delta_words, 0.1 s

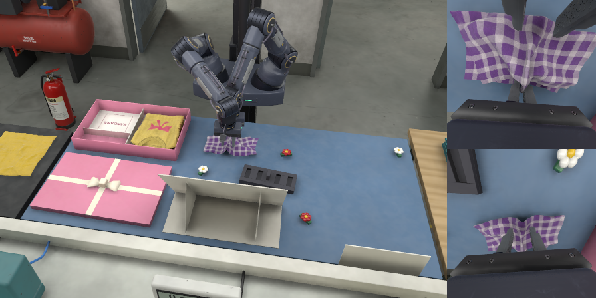R 24 1154 1256, 3 99 16, -99 1 12, 35. L 40 1199 1356, 0 100 -2, -100 0 5, 8. Base. Camera 1213, 0 69 73, 100 0 0

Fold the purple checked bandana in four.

R near 1 tipaway 0 L right 1 down 2 tipaway 0 close 1 B500500500
